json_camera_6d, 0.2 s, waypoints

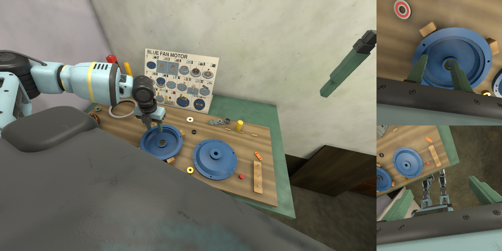R 299 -43 218, -1 64 77, 89 36 -29, 110. L -152 12 613, 0 64 76, 96 20 -17, 46. Base. Camera 572, 0 -64 -77
{"right": {"position": [0.299, -0.043, 0.218], "rotation": [0.462, -0.678, 0.571, 0.887, 0.357, -0.293], "gripper": 0.110}, "left": {"position": [-0.152, 0.012, 0.613], "rotation": [0.262, -0.737, 0.622, 0.965, 0.202, -0.168], "gripper": 0.046}, "base": [0.000, 0.000, 0.000]}

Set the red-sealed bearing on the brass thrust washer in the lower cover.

{"right": {"position": [0.299, -0.043, 0.218], "rotation": [0.462, -0.679, 0.571, 0.887, 0.357, -0.294], "gripper": 0.110}, "left": {"position": [-0.177, -0.016, 0.631], "rotation": [0.099, -0.760, 0.643, 0.995, 0.082, -0.056], "gripper": 0.046}, "base": [0.000, 0.000, 0.000]}
